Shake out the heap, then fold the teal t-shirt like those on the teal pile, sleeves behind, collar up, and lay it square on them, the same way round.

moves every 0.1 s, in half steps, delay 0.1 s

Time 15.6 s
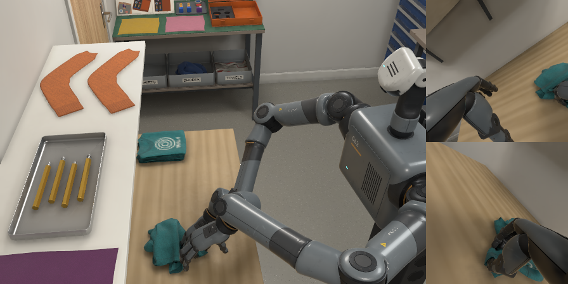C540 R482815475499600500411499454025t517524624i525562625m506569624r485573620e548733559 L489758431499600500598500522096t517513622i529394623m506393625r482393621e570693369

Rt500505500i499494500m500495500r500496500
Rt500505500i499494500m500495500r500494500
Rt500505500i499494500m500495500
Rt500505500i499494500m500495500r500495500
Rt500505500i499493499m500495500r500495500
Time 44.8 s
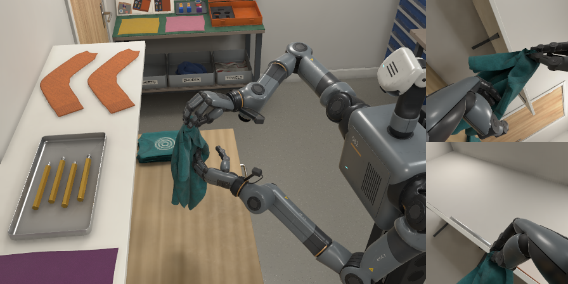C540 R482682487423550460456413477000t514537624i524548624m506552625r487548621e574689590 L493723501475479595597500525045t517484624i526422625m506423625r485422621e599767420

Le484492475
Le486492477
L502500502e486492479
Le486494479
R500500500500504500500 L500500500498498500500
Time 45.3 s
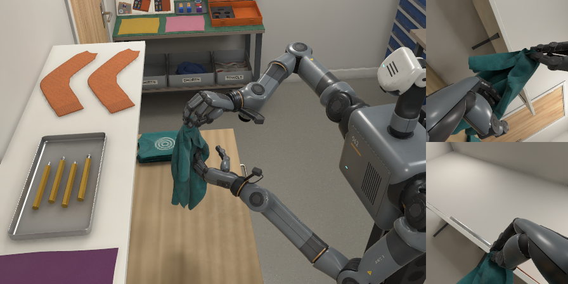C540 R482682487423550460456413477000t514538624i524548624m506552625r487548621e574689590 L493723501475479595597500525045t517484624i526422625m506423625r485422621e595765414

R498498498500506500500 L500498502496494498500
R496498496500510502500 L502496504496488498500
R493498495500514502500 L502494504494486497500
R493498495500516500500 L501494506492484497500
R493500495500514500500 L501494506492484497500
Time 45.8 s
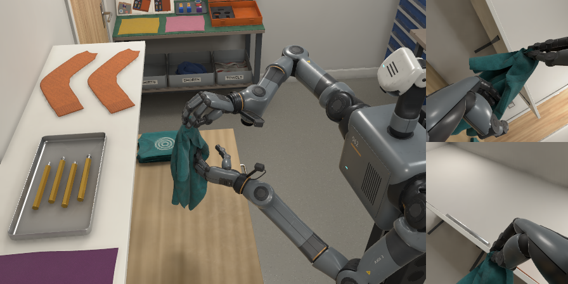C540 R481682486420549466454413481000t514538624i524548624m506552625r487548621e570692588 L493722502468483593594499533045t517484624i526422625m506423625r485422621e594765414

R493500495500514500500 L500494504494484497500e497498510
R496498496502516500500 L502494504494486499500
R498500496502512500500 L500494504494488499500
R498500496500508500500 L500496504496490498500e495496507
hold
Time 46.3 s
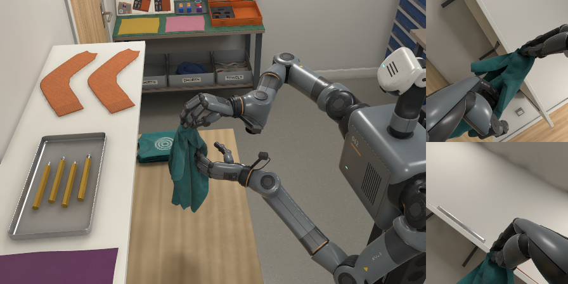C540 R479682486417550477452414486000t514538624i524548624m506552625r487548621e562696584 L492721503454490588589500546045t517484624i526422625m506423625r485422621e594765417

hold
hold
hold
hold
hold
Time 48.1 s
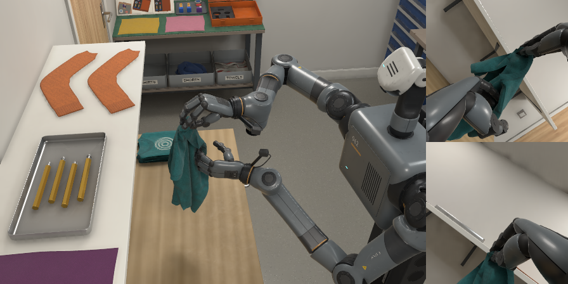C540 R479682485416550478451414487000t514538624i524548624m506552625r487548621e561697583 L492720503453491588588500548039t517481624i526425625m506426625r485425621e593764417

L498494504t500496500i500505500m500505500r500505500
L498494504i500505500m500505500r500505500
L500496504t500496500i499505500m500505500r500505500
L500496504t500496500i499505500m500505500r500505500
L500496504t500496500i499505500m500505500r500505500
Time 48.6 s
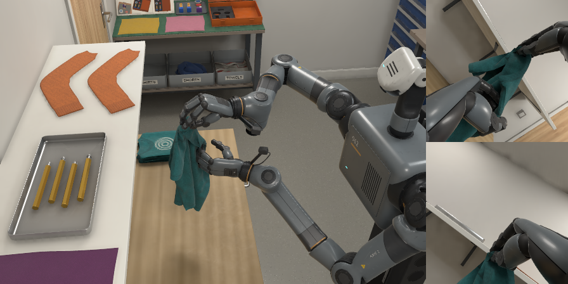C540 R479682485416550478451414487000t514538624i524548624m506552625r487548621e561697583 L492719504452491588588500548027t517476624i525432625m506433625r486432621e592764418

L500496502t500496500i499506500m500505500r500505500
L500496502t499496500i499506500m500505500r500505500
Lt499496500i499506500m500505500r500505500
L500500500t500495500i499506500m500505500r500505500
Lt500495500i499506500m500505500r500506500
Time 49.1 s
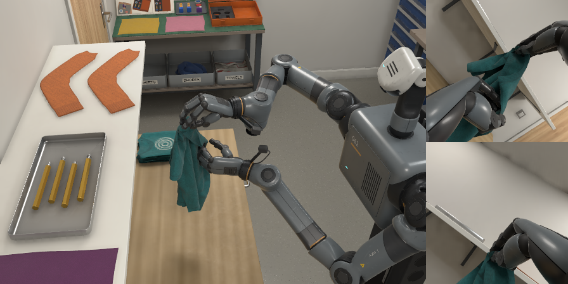C540 R479682485416550478451414487000t514538624i524548624m506552625r487548621e561697583 L492719505453491588588500548013t517470624i525441625m506440625r486440621e591763419

Lt500495500i499506500m500505500r501506500
Lt500495500i499507500m500505500r501506500
Lt500495500i499507499m500505500r501506500
Lt500495500m500506500r501506500
Lt500494500m500506500r500505500
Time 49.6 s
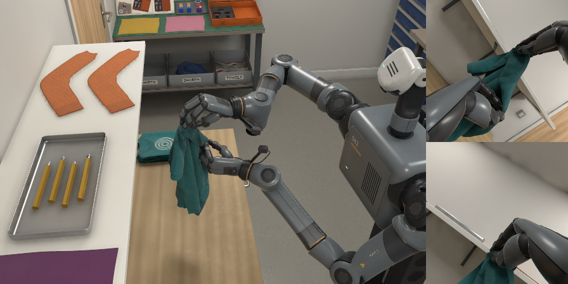C540 R479682485416550478451414487000t514538624i524548624m506552625r487548621e561697583 L492719505453491588588500548000t517464624i524449625m506448625r487448621e591763419

Lt500493500i500504499
Lt501492499
Lt502486496i499508497m500504498
Lt504472488i499517493m500508495
Lt507461479i498524488m500512493
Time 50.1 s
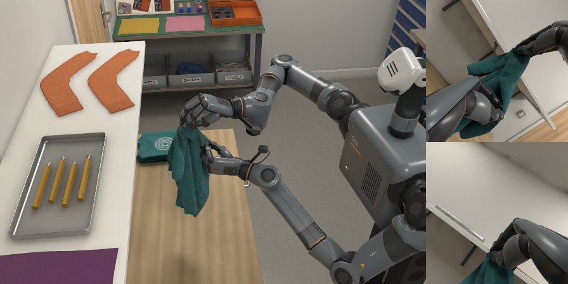C540 R479682485416550478451414487000t514538624i524548624m506552625r487548621e561697583 L492719505453491588588500548000t516462625i524449625m506452625r487452621e591763419

Lt507460478i498526487m500511493
hold
hold
Li498523488
Lt508467481m500514492
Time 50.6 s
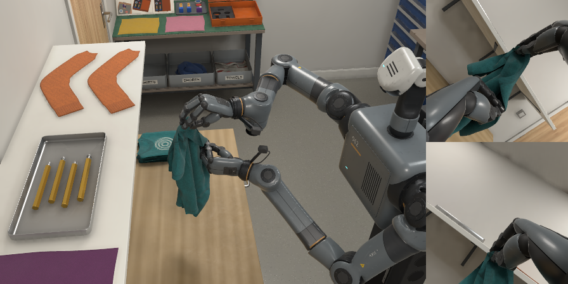C540 R479682485416550478451414487000t514538624i524548624m506552625r487548621e561697583 L492719505452491588588500548000t514454622i523454623m506450626r487452621e591763419

hold
hold
L501498492498502498500
L503496484496504498500
L503492472492506497500
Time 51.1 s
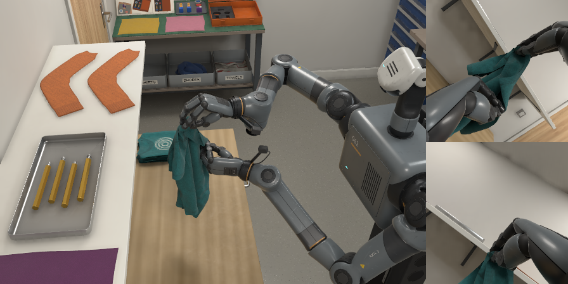C540 R479682486416550478451414487000t514538624i524548624m506552625r487548621e561697583 L492718504453492588588500547000t514454622i523454623m506450626r487452621e591763418

L506490457490508497500
L508488451489510495500
L506488451487510495500
L506488453487512495500e476460414
R500500500 L508488453487512495500e480454413
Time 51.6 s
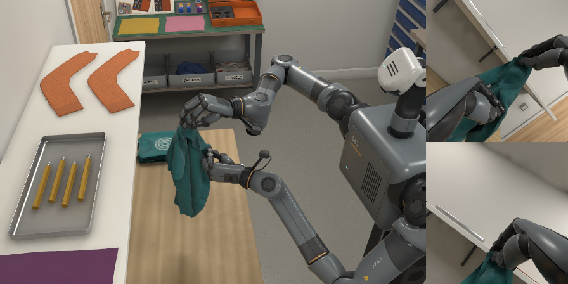C540 R479682485416550478451414487000t514538624i524548624m506552625r487548621e561697583 L494716493461503592592501539000t514454622i523454623m506450626r487452621e586759401

L508488453487510495500e486452419
L506488453487510495500
L506486453487510495500
L508486453487512495500
L506490459488510497500
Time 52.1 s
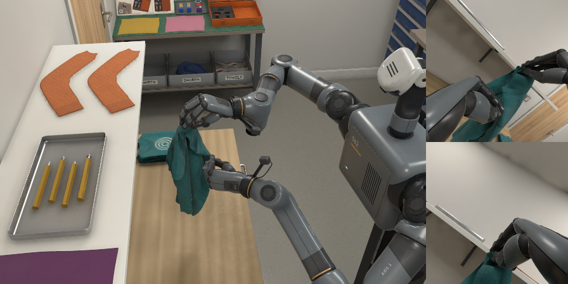C540 R479682485416550478451414487000t514538624i524548624m506552625r487548621e561697583 L496713480471515594595500530000t514454622i523454623m506450626r487452621e583745379

L505492467492506497500
L502494482496504498500
L501498494t503504501i501494501m500499499r500496500
Lt502504501i501494502m500498499
Lt502505501i500495502m500498500
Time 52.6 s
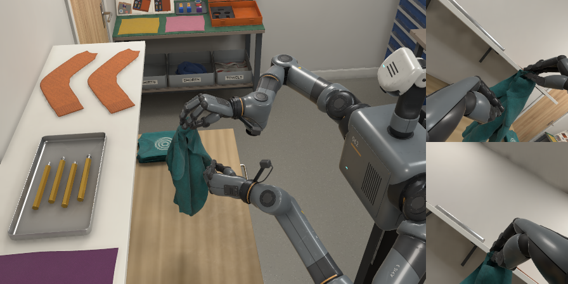C540 R479682485416550478451414487000t514538624i524548624m506552625r487548621e561697583 L497712474475520595597500525000t514456623i524451624m506449626r487451621e584736369

Lt501495497i500502499m500501499
Lt500499499i500501499m500501500
Lt500498499m500501500
hold
hold
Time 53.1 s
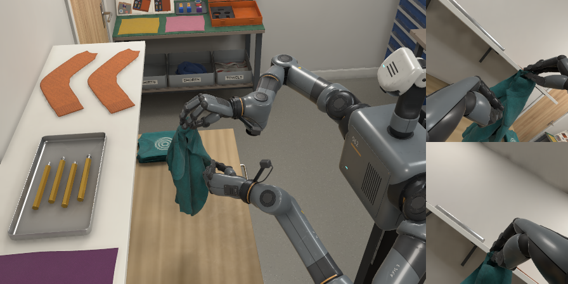C540 R479682485416550478451414487000t514538624i524548624m506552625r487548621e561697583 L497712474475520595597500525000t515459623i524450625m506448625r487448621e584736369

hold
hold
Lt500498499
Li500498500m500501499
hold
Lt501497499
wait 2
Lt500497499
hold
Lm500501500
R500500498500502500500 L505502491498496500500t500502501i501494502m500497501r500496501
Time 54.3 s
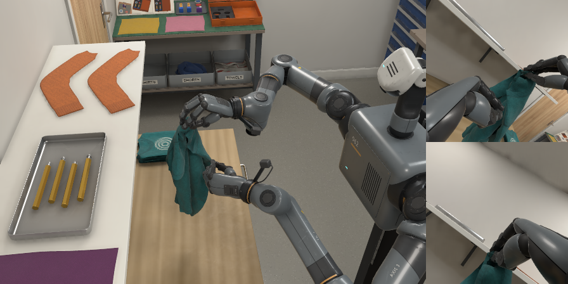C540 R479682485416550478451414487000t514538624i524548624m506552625r487548621e561697583 L497712474475520595597500525000t514459622i524450625m506449625r487448621e584736369

R495500494502504496500 L514504479498490500500t499522503i502475504m500483503r498481503
R491500489501506492500 L525508466500484500500t497541502i504454502m500457502r496461502e535522489
R490500481501508490500 L534514451502476500500t501547499i505453498m500455499r496459500e551532487
R489502473503508488500 L539516444500470500500t502533497
R491504469503508488500e454500464 L537514446500468500500t503516497m500485496r499487498
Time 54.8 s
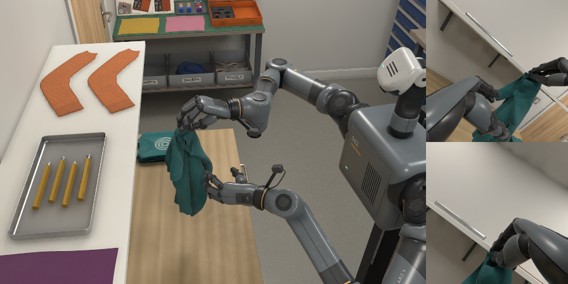C540 R477683482419556482445417489000t514538623i524548624m506552625r487548621e556698580 L503714465461521590592500540076t513500625i528407627m506407627r484409624e592741367

R493504469503510488500 L532516453500468500500r499492498
R493504469503510488500 L528518459500470500500t501501500i500497499
R493506465503510488500 L523518464500470500500m500499500
R495506462501510488500 L515516468502468500500r500499499e520526518
R498506458501510488500 L512516473502470500500t501499500i500499499e510524521
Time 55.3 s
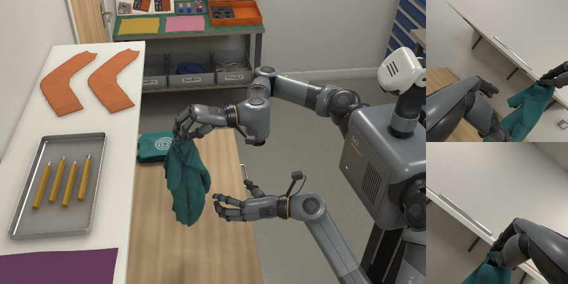C540 R475685473425566491435425492000t514538623i524548624m506552625r487548621e544699567 L510719452436521574576500565094t516509623i528400625m506398624r482398621e605751368

R500508454501510488500 L510518475500470500500e506524524
R501508450501510488500 L508518477500470500500
R503508445501512488500 L506516477500470500500
R505508441499512488500e469486425 L504518482500470500500
R506508437499512488500 L504518484500470500500
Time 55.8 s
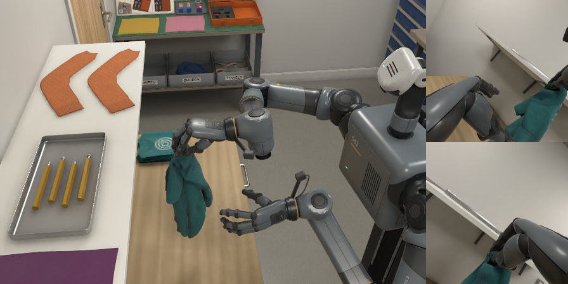C540 R475688460433574499426433499000t514538623i524548624m506552625r487548621e534699549 L511723445418520553554500584091t517508623i528403626m506398625r482398621e607757375

R508508433501510488500 L503516488500470500500
R509512429501510488500 L499516490500470498500e481514536
R508510435499510490500 L499514494500474498500e481508532
R505508449499508492500 L498512498500480500500e484508528
R505504467500504496500 L498508502500488500500
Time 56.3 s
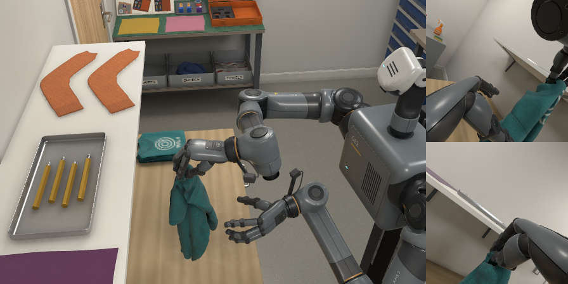C540 R477691442442581505419441507000t514538623i524548624m506552625r487548621e529696527 L511728441407521530530500595091t517508623i528403626m506398625r482398621e604761384

hold
R502498500
hold
hold
hold
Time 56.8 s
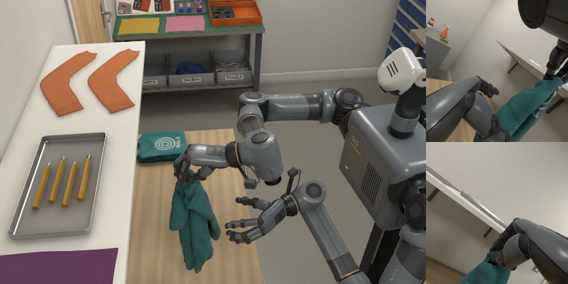C540 R478691440443582505419442508000t514538623i524548624m506552625r487548621e528696522 L511728441406521526527500596091t517508623i528403626m506398625r482398621e602762387

hold
hold
hold
hold
hold
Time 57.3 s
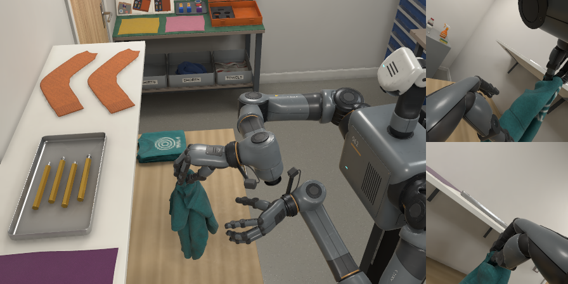C540 R478691439443582505419442508000t514538623i524548624m506552625r487548621e528696522 L511728441406521526527500596091t517508623i528403626m506398625r482398621e602762387

hold
hold
hold
hold
hold
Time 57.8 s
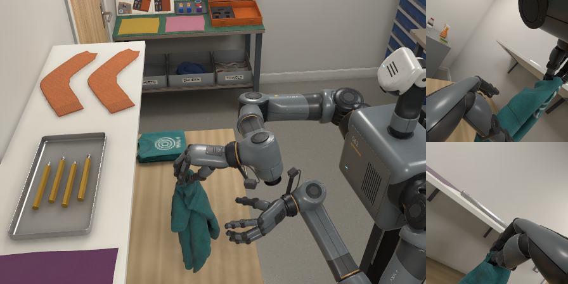C540 R478691439443582505419442508000t514538623i524548624m506552625r487548621e528696522 L511728441406521526527500596091t517508623i528403626m506398625r482398621e602762387

hold
hold
hold
hold
hold
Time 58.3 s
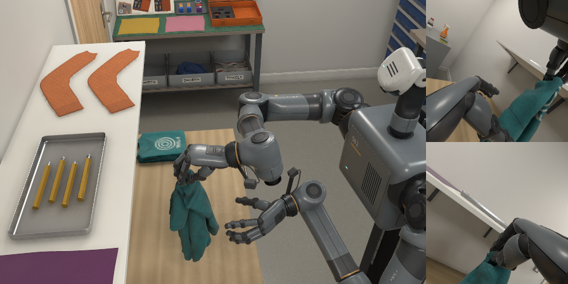C540 R478691439443582505419442508000t514538623i524548624m506552625r487548621e528696522 L511728441406521526527500596091t517508623i528403626m506398625r482398621e602762387

hold
hold
hold
hold
hold
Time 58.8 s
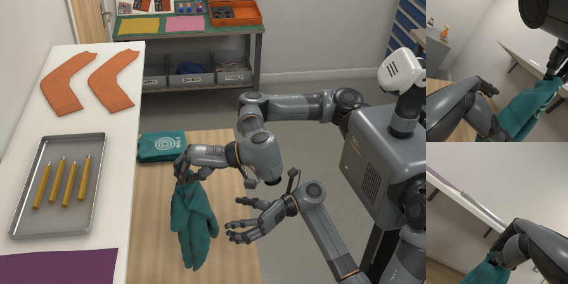C540 R478691439443582505419442508000t514538623i524548624m506552625r487548621e528696522 L511728441406521526527500596091t517508623i528403626m506398625r482398621e602762387

hold
hold
hold
hold
hold
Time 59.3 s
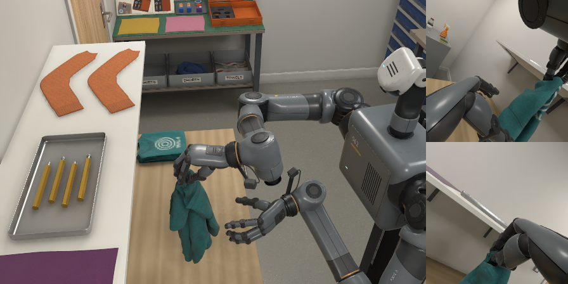C540 R478691439443582505419442508000t514538623i524548624m506552625r487548621e528696522 L511728441406521526527500596091t517508623i528403626m506398625r482398621e602762387

hold
hold
hold
hold
hold
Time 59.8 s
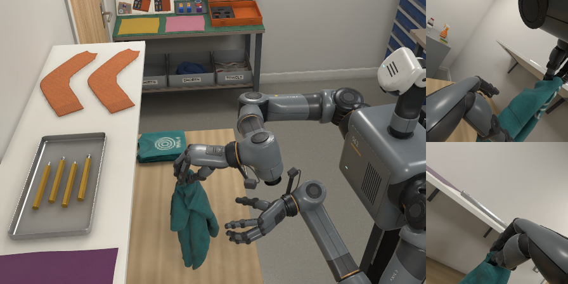C540 R478691439443582505419442508000t514538623i524548624m506552625r487548621e528696522 L511728441406521526527500596091t517508623i528403626m506398625r482398621e602762387

hold
hold
hold
hold
hold
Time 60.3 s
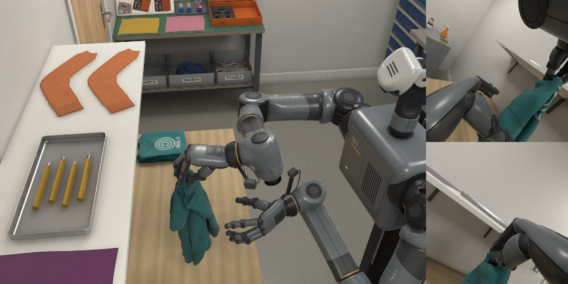C540 R478691439443582505419442508000t514538623i524548624m506552625r487548621e528696522 L511728441406521526527500596091t517508623i528403626m506398625r482398621e602762387

L496498504500494500500t500498501m500501500r500502500
L491496509500488500500t500496501i500500499m500504500r500504500
L485492515500484500500i500500499e475510553
L480494520500480500500i500499499e477514572
L476494520500476500500i500497498e470506571
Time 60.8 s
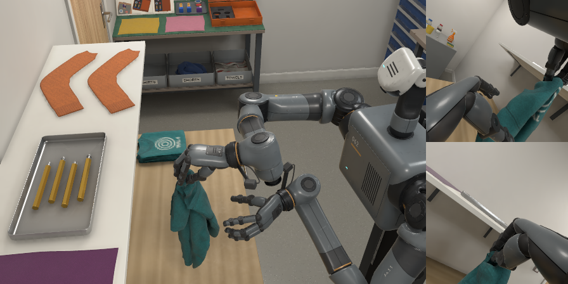C540 R478691439443582505419442508000t514538623i524548624m506552625r487548621e528696522 L509727443404521517518500598084t517505624i528406627m506401625r483402621e598763393

L476496518500476500500i500496498
L475498514500478500500t500501500i501493498
L475498508500480500500t500494501i501495499m500502500
L472500505500486500500t500500499i501494498m500501500
L470502503t500500499i500498498
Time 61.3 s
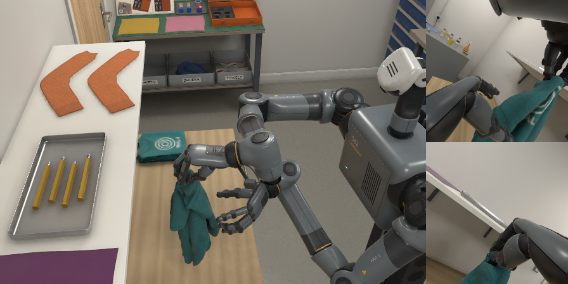C540 R478691439443582505419442508000t514538623i524548624m506552625r487548621e528696522 L501726446402521497497500600083t517502624i528403626m506403625r483402621e590762409

L468504501t500503499i500499498
L468508497
L474508496i500498498
L482506498i500499499
L490502501
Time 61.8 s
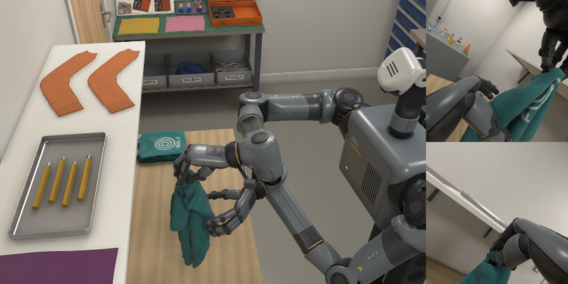C540 R478691439443582505419442508000t514538623i524548624m506552625r487548621e528696522 L493728445402521496496500600085t517504623i528402625m506403625r483402621e586760412

hold
hold
hold
hold
hold
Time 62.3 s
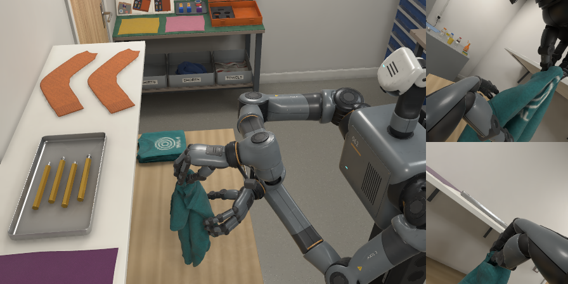C540 R478691439443582505419442508000t514538623i524548624m506552625r487548621e528696522 L492728446402521496496500600085t517504623i528403625m506403625r483402621e586760412

hold
hold
L498500500t500494500i499506500m500505500r501506500
L494502501
L494502503m500505500
L494500503t500495500i499505500m500505500r500505500
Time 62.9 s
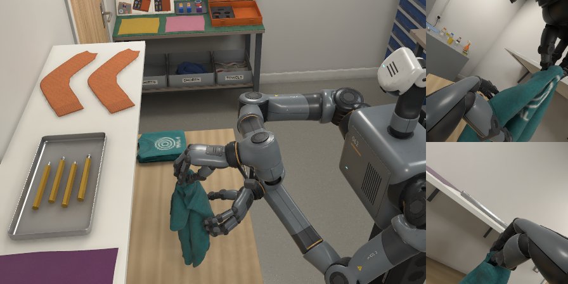C540 R478691439442582505419442508000t514538623i524548624m506552625r487548621e528696522 L492729446402521496496500600077t517500624i528407625m506406625r483406621e586760412

Lt500495500i499506500m500505500r500505500
Lt500495500m500505500r500505500
Lt500495500i499505500m500505500r500505500
L500500500t500495500i499505500m500505500r500505500
Lt500495500i499505500m500505500r500505500
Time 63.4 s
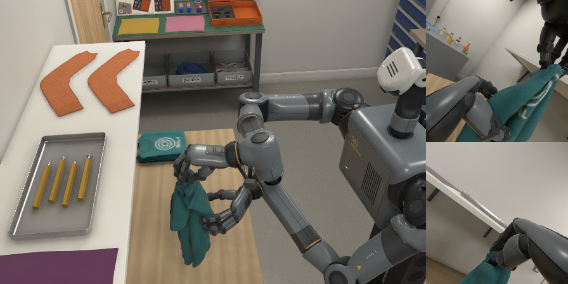C540 R478691439443582505419442508000t514538623i524548624m506552625r487548621e528696522 L491729446402521496496500600063t517493623i527414625m506413625r484413621e585760413

Lt500495500i500505500m500505500r500505500
Lt500496500i500505500m500505500r500505500
Lt500496500i500505500m500505500r500505500
Lt500496500i500505500m500505500r500505500
Lt500496500i500505500m500505500r500505500
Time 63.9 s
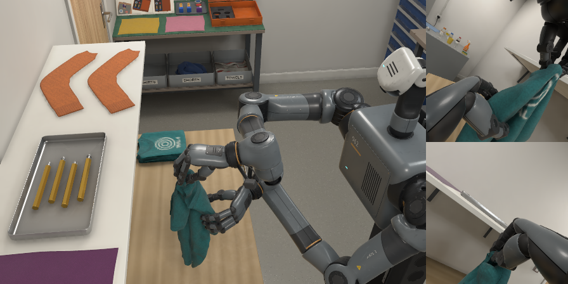C540 R478691439443582505419442508000t514538623i524548624m506552625r487548621e528696522 L491729446402521496496500600049t517487624i526422625m506421625r485421621e585760413

Lt500496500i500505500m500505500r500505500
Lt500496500i500505500m500505500r500505500
Lt500496500i500505500m500505500r500505500
Lt500496500i500505500m500505500r500505500
Lt500496500i500505500m500505500r500505500
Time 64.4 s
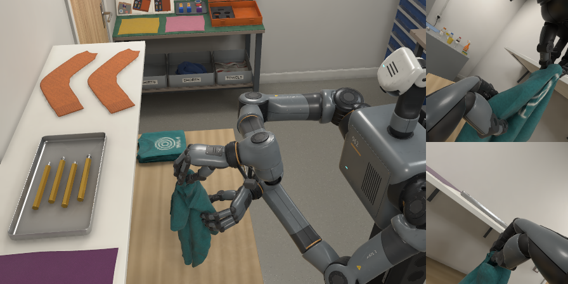C540 R478691439443582505419442508000t514538623i524548624m506552625r487548621e528696522 L491729446402521496496500600036t517481624i526429625m506428625r485428621e585760413

Lt500496500i500505500m500505500r500505500
Lt500496500i500505500m500505500r500505500
Lt500495500i500505500m500505500r500505500
Lt500495500i500505500m500505500r500505500
Lt500495500i500505500m500505500r500505500
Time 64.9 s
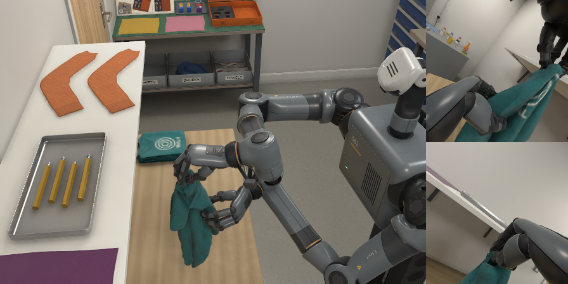C540 R478691439443582505419442508000t514538623i524548624m506552625r487548621e528696522 L491729446402521496496500600023t517476624i525437625m506436625r486436621e585760413

Lt500495500i500505500m500505500r500505500
Lt500495500i499505500m500505500r500505500
Lt500495500i499505500m500505500r500505500
Lt500495500i499506500m500505500r500505500
Lt500495500i499506500m500505500r500505500
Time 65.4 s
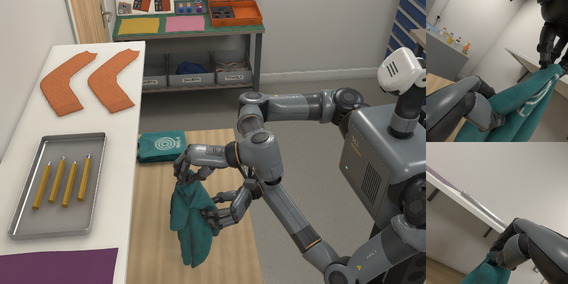C540 R478691439443582505419442508000t514538623i524548624m506552625r487548621e528696522 L491729446402521496496500600009t517469624i524444625m506443625r487443621e585760413

Lt500494500i499507499m500506500r500505500
Lt500493499m500506499r500505500
Lt500495499i500504499m500504499r500505500
Lt501482494i499511496m500506497
Lt504468487i498519492m500509495
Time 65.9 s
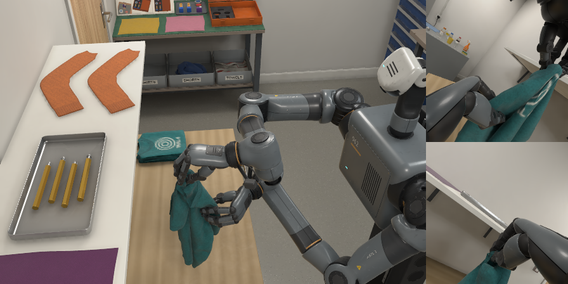C540 R478691439443582505419442508000t514538623i524548624m506552625r487548621e528696522 L491729446402521496496500600003t517468625i524448625m506448626r487450621e585760413

Lt506458478i498525487m500513492
hold
hold
Lt506459479i498525487
hold
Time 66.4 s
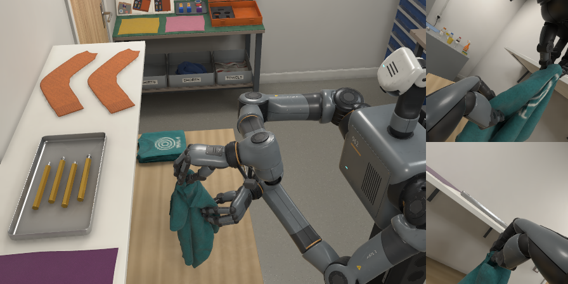C540 R478691439443582505419442508000t514538623i524548624m506552625r487548621e528696522 L491729446402521496496500600001t517465624i524449625m506448626r487452621e585760413

hold
hold
hold
hold
hold
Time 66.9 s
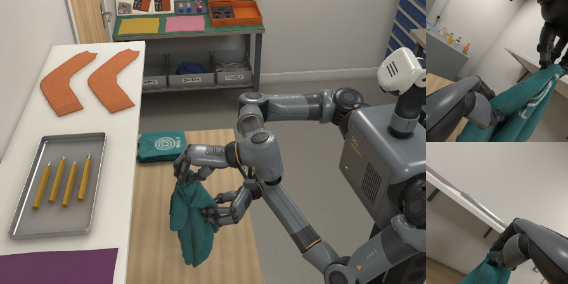C540 R478691439443582505419442508000t514538623i524548624m506552625r487548621e528696522 L491729446402521496496500600001t517465624i524449625m506447626r487452621e585760413

hold
hold
hold
hold
hold
hold
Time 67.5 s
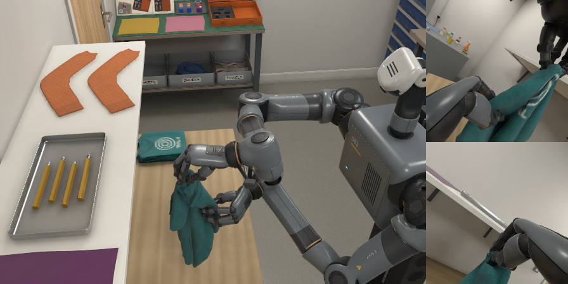C540 R478691439443582505419442508000t514538623i524548624m506552625r487548621e528696522 L491729446402521496496500600001t517465624i524449625m506447626r487452621e585760413

hold
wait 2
R501500508500498500500 L502500498494502501500
R501500516500496502500 L504500496488504501500e500498476
R504500524499492506500 L506500495482508500500
R505500530499492508500 L506500495478510500500
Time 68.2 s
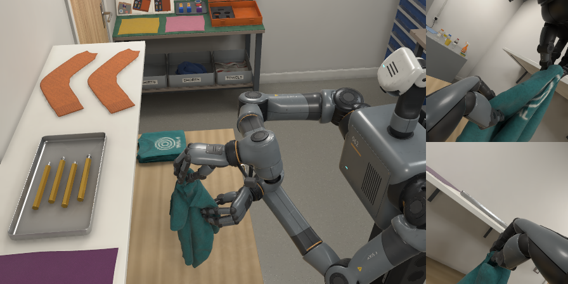C540 R478691441442581504419442506000t514538623i524548624m506552625r487548621e528697524 L491729445402520496497504600001t517465624i524449625m506447626r487452621e585760410

R503502534499490510500 L505500493476510502500
R503502534499490510500 L503500494474512502500
R503502534499490508500 L503500494474512500500
R503500532499490508500e513506555 L503498492476510500500
R503500532499490508500e515504555 L501492494476510500500
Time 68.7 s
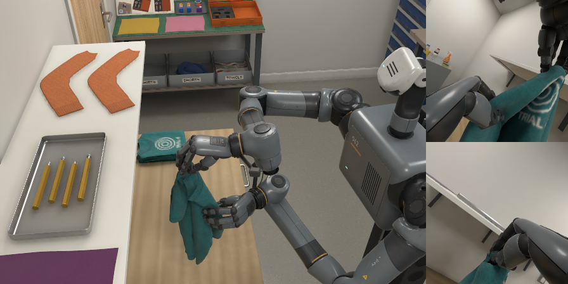C540 R479692450434575497425434499000t514538623i524548624m506552625r487548621e531700541 L492729444402520502508529595001t517465624i524448625m506448626r487452621e588758398

R505502534499490508500e517504555 L501490494474510500500
R505502534499490510500 L502488496474512500500
R503500532499490510500 L500486496476512502500e498480458
R503500532499490508500 L500484498476512502500e496478460
R503502534499490508500 L498484498474510500500e499478464
